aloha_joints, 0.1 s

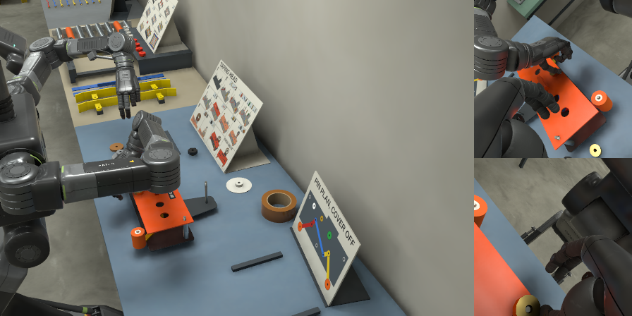R joints 88 7 -96 95 120 -99 -112, 280 6 114, 0 0 -100, -94 -35 0, 39, tips 11 25 123, 24 79 125, 7 79 126, -10 40 66, -22 39 59. L joints 105 71 -90 109 131 -83 -59, 344 254 263, 0 0 -100, 18 98 0, 56, tips 15 -12 124, 24 -82 125, 6 -83 125, -10 -40 66, -22 -40 59. Torso joints 332. Base. Camera 128 -1243 1063, 32 76 -56, 92 -38 1
[1.839, 1.232, -1.564, 1.907, 2.292, -1.440, -1.038, 0.58, 0.015, -0.012, 0.124, 0.024, -0.082, 0.125, 0.006, -0.083, 0.125, -0.010, -0.040, 0.066, -0.022, -0.040, 0.059, 1.530, 0.129, -1.674, 1.651, 2.102, -1.719, -1.959, 0.41, 0.011, 0.025, 0.123, 0.024, 0.079, 0.125, 0.007, 0.079, 0.126, -0.010, 0.040, 0.066, -0.022, 0.039, 0.059, 0.332, 0.000, 0.000, 0.000]

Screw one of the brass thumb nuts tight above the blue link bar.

[1.840, 1.229, -1.564, 1.910, 2.290, -1.437, -1.034, 0.58, 0.015, -0.012, 0.124, 0.024, -0.082, 0.125, 0.006, -0.083, 0.125, -0.010, -0.040, 0.065, -0.022, -0.040, 0.059, 1.536, 0.143, -1.683, 1.605, 2.091, -1.753, -2.031, 0.56, 0.006, 0.010, 0.123, 0.024, 0.079, 0.125, 0.007, 0.079, 0.126, -0.010, 0.040, 0.066, -0.022, 0.040, 0.059, 0.332, 0.000, 0.000, 0.000]
